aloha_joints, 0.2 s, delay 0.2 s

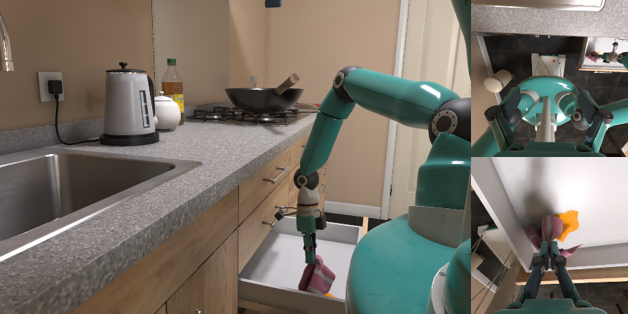R joints 46 56 98 -38 25 0, 349 -453 597, -12 10 -99, -18 -98 -7, 2. L joints -48 25 63 -14 107 45, 371 -8 1215, 0 0 -100, 0 -100 0, 96. Torso joints 501. Camera 206 532 1103, 35 -91 -21, -93 -36 0
[-0.829, 0.445, 1.092, -0.243, 1.860, 0.790, 1.00, 0.804, 0.983, 1.708, -0.661, 0.431, -0.008, 0.02, 0.501]

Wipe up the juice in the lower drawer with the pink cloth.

[-0.830, 0.445, 1.092, -0.244, 1.860, 0.790, 1.00, 0.857, 1.029, 1.639, -0.637, 0.418, -0.088, 0.00, 0.501]
